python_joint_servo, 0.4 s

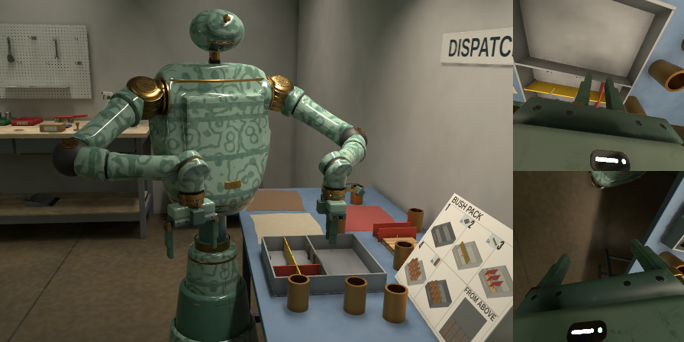R joints 53 55 -72 120 97 -106 96, 352 -239 156, 0 0 -100, 0 100 0, 110. L joints 57 36 -75 98 95 -105 -24, 429 166 126, 0 -1 -100, 89 -45 1, 24. Torso joints 480. Base. Camera 1352 -695 634, -81 53 -24, 54 84 1
right.servo_j([0.920, 0.959, -1.264, 2.099, 1.691, -1.850, 1.676])
right.gripper.move(0.110)
left.servo_j([1.000, 0.622, -1.314, 1.707, 1.654, -1.831, -0.426])
left.gripper.move(0.024)
torso.move(0.480)
base.move(0.000, 0.000, 0.000)

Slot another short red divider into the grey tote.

right.servo_j([0.920, 0.959, -1.264, 2.099, 1.691, -1.851, 1.677])
left.servo_j([0.947, 0.846, -1.264, 1.798, 1.662, -1.764, -0.582])
